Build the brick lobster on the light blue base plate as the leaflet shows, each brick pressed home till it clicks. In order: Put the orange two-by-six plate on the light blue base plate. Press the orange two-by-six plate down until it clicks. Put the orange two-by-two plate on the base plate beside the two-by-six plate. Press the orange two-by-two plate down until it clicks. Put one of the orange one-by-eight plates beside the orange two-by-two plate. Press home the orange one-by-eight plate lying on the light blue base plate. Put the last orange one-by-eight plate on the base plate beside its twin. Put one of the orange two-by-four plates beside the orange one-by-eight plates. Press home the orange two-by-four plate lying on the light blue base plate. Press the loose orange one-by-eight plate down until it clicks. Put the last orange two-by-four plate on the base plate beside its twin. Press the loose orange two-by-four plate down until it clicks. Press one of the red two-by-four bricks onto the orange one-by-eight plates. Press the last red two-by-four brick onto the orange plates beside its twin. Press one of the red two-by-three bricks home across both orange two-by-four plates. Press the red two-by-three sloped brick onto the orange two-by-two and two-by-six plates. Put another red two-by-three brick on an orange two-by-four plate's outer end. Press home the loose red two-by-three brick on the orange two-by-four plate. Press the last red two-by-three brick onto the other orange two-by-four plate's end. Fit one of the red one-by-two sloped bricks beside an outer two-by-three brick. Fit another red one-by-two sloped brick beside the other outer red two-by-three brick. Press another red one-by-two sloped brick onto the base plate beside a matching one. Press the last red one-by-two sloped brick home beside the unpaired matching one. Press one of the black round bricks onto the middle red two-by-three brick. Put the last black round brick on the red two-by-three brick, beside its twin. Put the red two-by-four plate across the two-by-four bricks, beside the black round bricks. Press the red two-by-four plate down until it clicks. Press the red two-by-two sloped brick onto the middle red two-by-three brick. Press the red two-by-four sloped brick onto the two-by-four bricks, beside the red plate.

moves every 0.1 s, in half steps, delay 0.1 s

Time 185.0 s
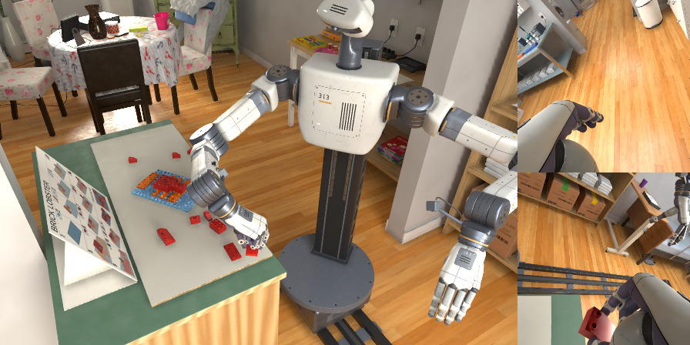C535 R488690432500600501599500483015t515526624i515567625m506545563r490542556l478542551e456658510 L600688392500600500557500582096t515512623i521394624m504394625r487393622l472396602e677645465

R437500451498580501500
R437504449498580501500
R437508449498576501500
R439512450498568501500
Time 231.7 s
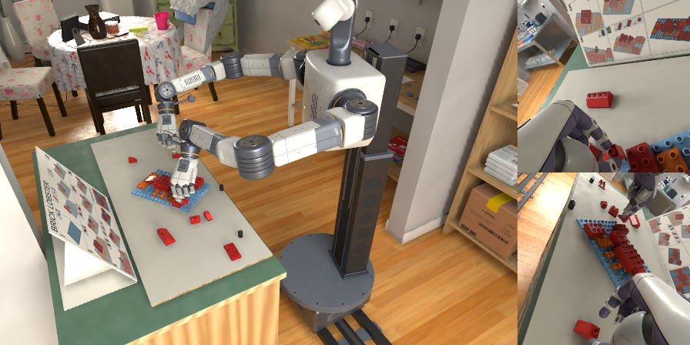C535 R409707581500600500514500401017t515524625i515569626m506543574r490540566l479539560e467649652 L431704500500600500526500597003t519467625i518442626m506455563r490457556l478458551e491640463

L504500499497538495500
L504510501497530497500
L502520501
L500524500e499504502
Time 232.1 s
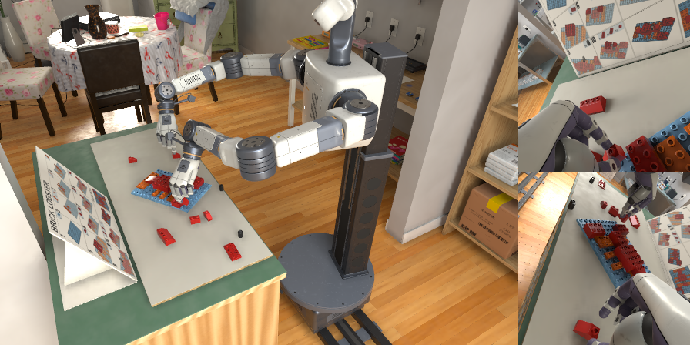C535 R409707581500600500514500401017t515524625i515569626m506543574r490540566l479539560e467649652 L431705500502600498544501590003t519467625i518442626m506455563r490457556l478458551e493640460

L498518501
L498508501
L498504501
L498504501
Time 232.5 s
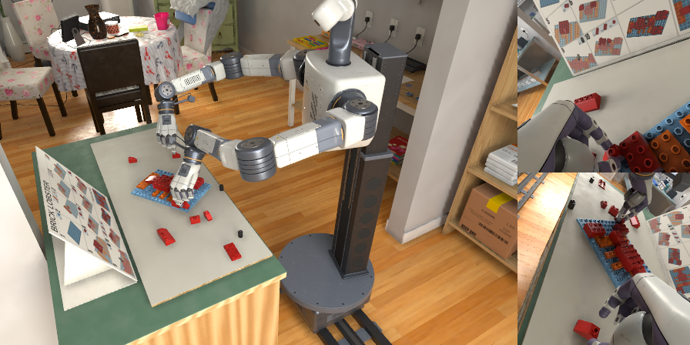C535 R409707581500600500514500401017t515524625i515569626m506543574r490540566l479539560e467649652 L431709500502600498544501590003t519467625i518442626m506455563r490457556l478458551e493641461

hold
hold
hold
L500500500
Lt500481493
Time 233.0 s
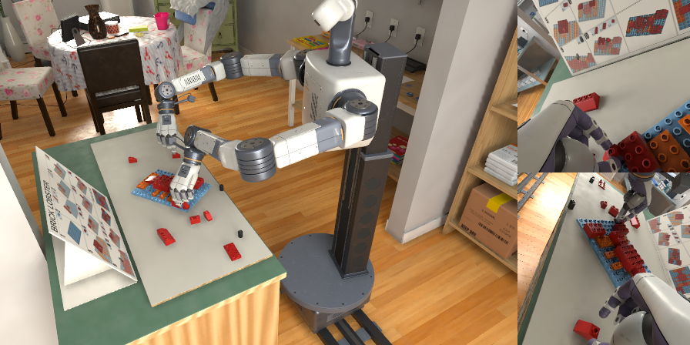C535 R409707581500600500514500401017t515524625i515569626m506543574r490540566l479539560e467649652 L431709500502600498544501590003t519467625i518442626m506455563r490457556l478458551e493641461

hold
hold
L500500500500502500500
L498500501502504499500
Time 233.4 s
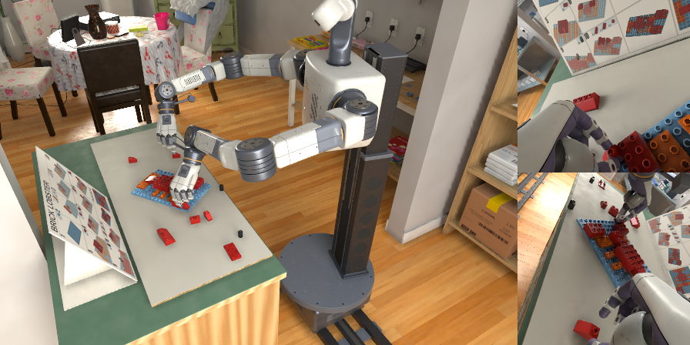C535 R409707581500600500514500401017t515524625i515569626m506543574r490540566l479539560e467649652 L431709500502600498544501590003t517467624i518442626m506455563r490457556l478458551e493641461

hold
L499500498
L500502500
L500504500
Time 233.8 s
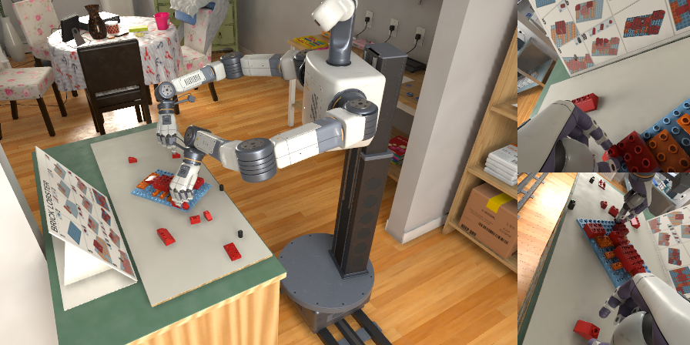C535 R409707581500600500514500401017t515524625i515569626m506543574r490540566l479539560e467649652 L431709500502600499546500589003t517467624i518442626m506455563r490457556l478458551e493641461

L500504500
hold
hold
L500508500
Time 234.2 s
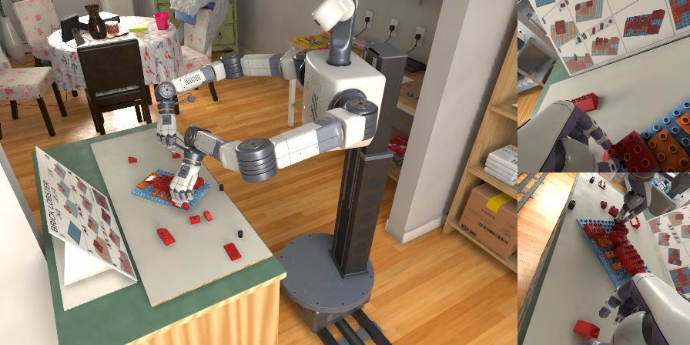C535 R409707581500600500514500401017t515524625i515569626m506543574r490540566l479539560e467649652 L431710500502600499546500589003t517467624i518442626m506455563r490457556l478458551e493641461

L500512500
L500518500
L500518500
L500514500
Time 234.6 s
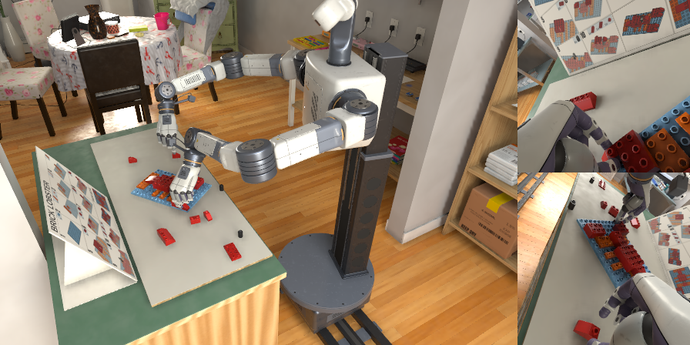C535 R409707581500600500514500401017t515524625i515569626m506543574r490540566l479539560e467649652 L431711500502600499546500589003t518467624i518442626m506455563r490457556l478458551e493642461

hold
hold
R498512499 L502508499t501490497i500509497
R497524497500498500500 L502502501t501500500i500500501
R498526499 L501502502t500502500i500498500
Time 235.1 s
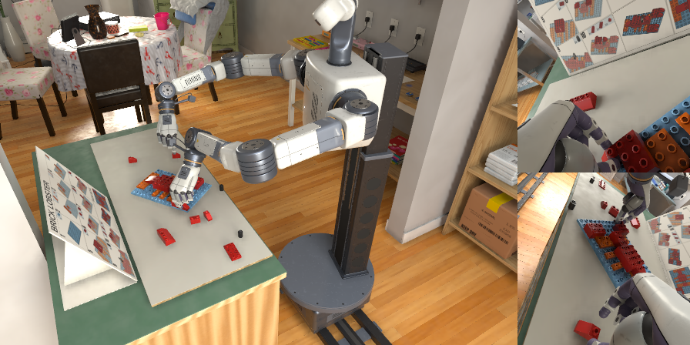C535 R409708581500600500514500401017t515524625i515569626m506543574r490540566l479539560e467650652 L431711500502600499546500589003t518467624i518442626m506455563r490457556l478458551e493642461

R498520501 L500498500t500504500i501497499
R500510500 L502482499t499506500i500494499m500501503r500501502l500501501
L502466499500504500500t498505500i498493499m500501506r500503503l500502504
L504470499498524501500t498502500i497496500m500500506r500502506l500501503
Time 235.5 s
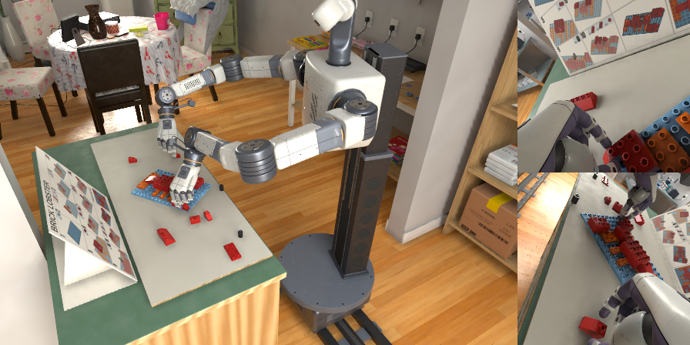C535 R409712581500600500515500401017t515524625i515569626m506543574r490540566l479539560e467652651 L431709500502600499546500589009t518471624i518437625m506456564r490458556l478459551e493641461

L508482498500546500500m500500506r500501504l501501505e521472463
Re498496499 L511492495500562500500m500500505
L512494493500572500500m500501504r500500502l501501504
L514494492502576499500m500500502r500500502l500500502
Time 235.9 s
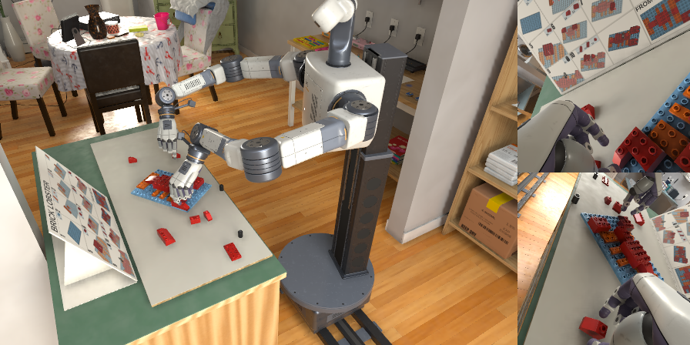C535 R409712581500600500515500401017t515524625i515569626m506543574r490540566l479539560e467652651 L432705500502600497570501572013t516473624i515433625m507456572r490460562l479461557e497636454

L515498494502578499500t499500500m500500501r500500502l500500502
L513498494502578501500r500500502
L513498494502578499500r500500502
L514498492502578499500e551484459
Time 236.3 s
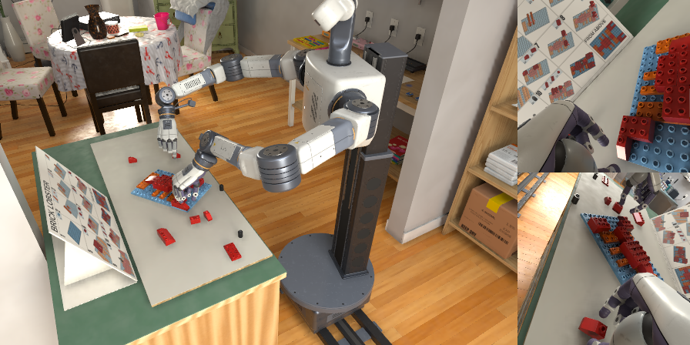C535 R409712581500600500515500401017t515524625i515569626m506543574r490540566l479539560e467651651 L435704498501600497597500523013t515473624i515433625m507457574r490460565l479461559e508634441

L514498492502576501500e543480468
L512500493502572501500
L511500495502568499500e523476486
L511500495501564498500e512484493
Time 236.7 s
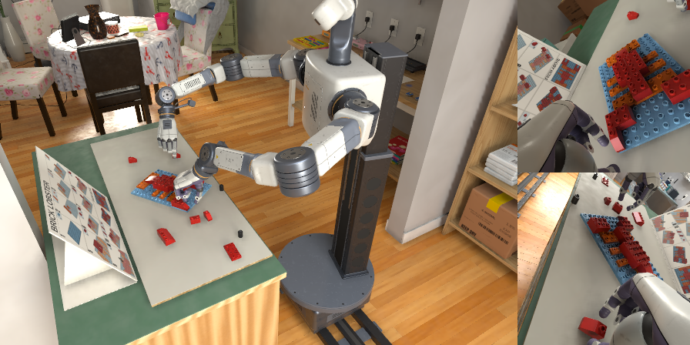C535 R409712581500600500515500401017t515524625i515569626m506543574r490540566l479539560e467651651 L438704497499600498595500468013t515473624i515433625m507457574r490460566l479461560e517630433

L509498494502560499500e511500493
L509500494502560499500e512530491
Re500502500 L511502493500566500500e507562494
L512500493500572500500
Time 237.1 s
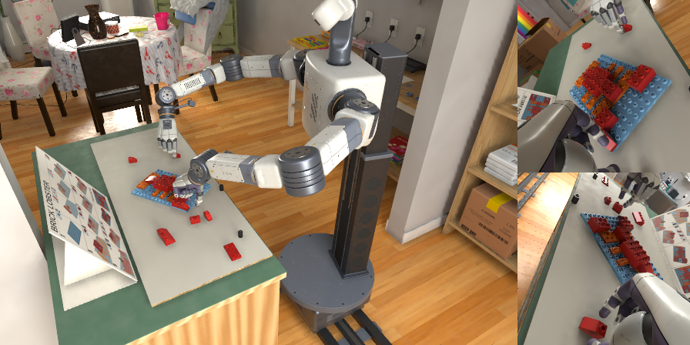C535 R409712581500600500515500401017t515524625i515569626m506543574r490540566l479539560e467651651 L440704496499600499571500429013t515473624i515433625m507457574r490460566l479461560e520631432

L514502492502576499500
L515502496502578499500
L514502496500580500500
L513502494499580498500e457512534
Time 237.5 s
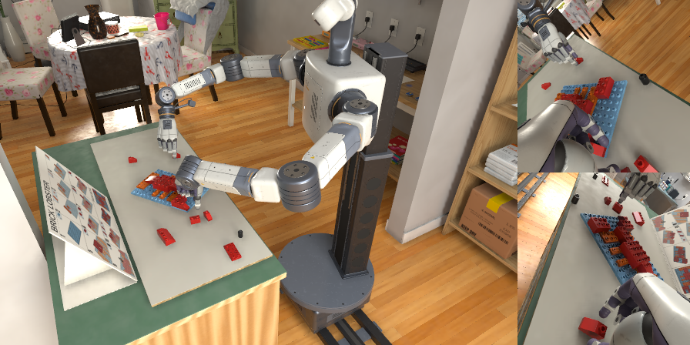C535 R409712581500600500515500401017t515524625i515569626m506543574r490540566l479539560e466651651 L443704494499600500524500403013t515473624i515433625m507457574r490460566l479461560e518641433

L514502492498580499500e454502537
L514502492498578501500e455502539
L515504494498578499500e456502543
L515506494498576499500e460498542
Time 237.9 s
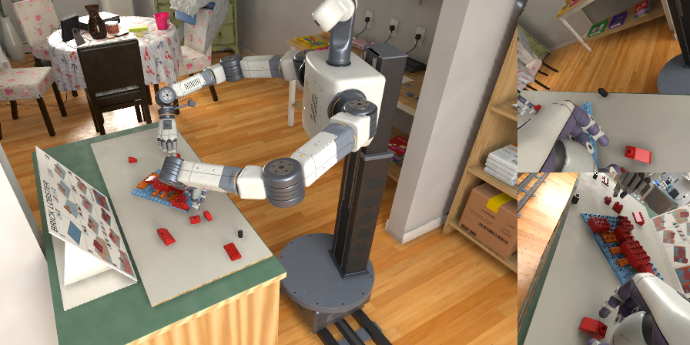C535 R409712581500600500515500401017t515524625i515569626m506543574r490540566l479539560e467651651 L447704493499600501467500406013t515473624i515433625m507457574r490460566l479461560e509643441

L514506492498570499500e461490540
L514506492498560499500e471490531
L512510493498540501500e484496517
L511512495498524501500
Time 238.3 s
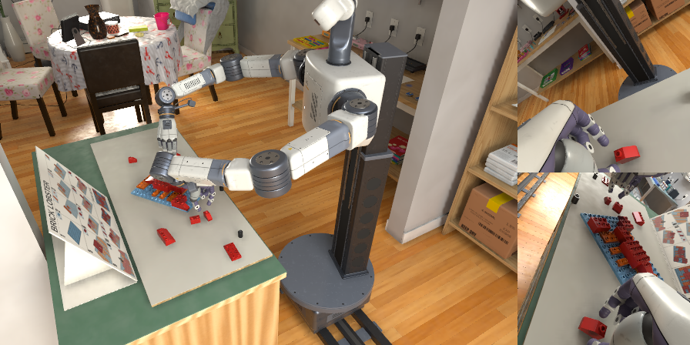C535 R409712581500600500515500401017t515524625i515569626m506543574r490540566l479539560e466651651 L450705491500600501425500434013t515473624i515433625m507457574r490460566l479461560e501642449

L505508497
hold
hold
hold
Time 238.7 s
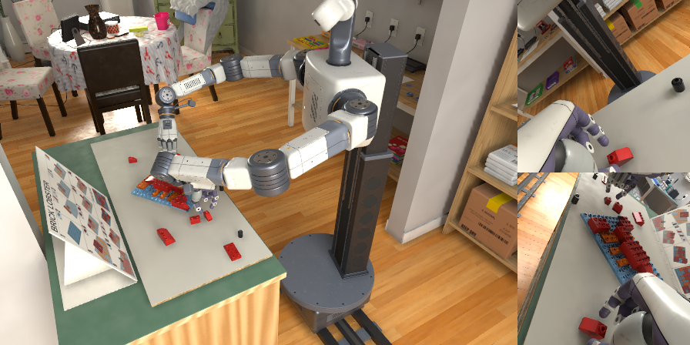C535 R409712581500600500515500401017t515524625i515569626m506543574r490540566l479539560e466651651 L451707491500600500418500442013t515473624i515433625m507457574r490460566l479461560e501643449

Rt500506500i500493500
hold
Rt500506500i501493500
Rt500505500i501493500
Rt500505500i501493500
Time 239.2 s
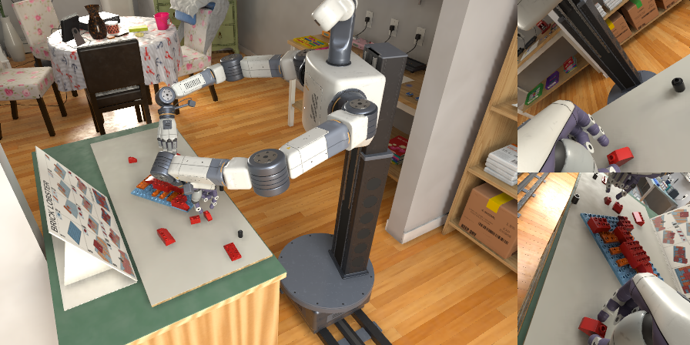C535 R409712581500600500515500401007t515530625i515562626m506543574r490540566l479539560e467651651 L451707491500600500419500442013t515473624i515433625m507457574r490460566l479461560e501643449

Rt500501499i500495499
Rt500507498i501491497m500500499r500500499l500500499
Rt501515495i502486494m500500497r500500497l500500497
Rt502521493i503482492l501500497
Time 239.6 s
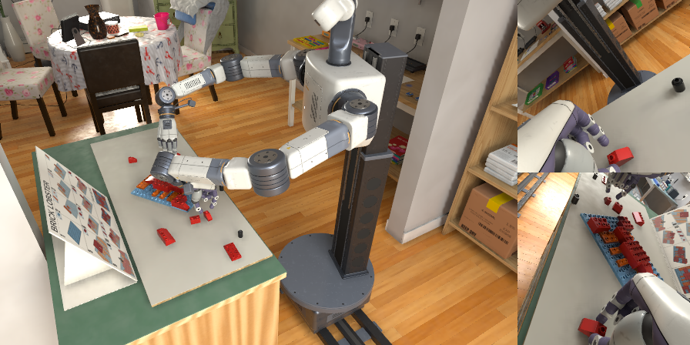C535 R409712581500600500515500401005t515531625i516558626m506543574r490540566l479539560e466651651 L451707491500600500419500442013t515473624i515433625m507457574r490460566l479461560e501643449

Rm500500497r500500497
R500492500i503482493m500500497r500500497l501501497
R500476500m500500497
R500466500m500500497r500500497l500500498
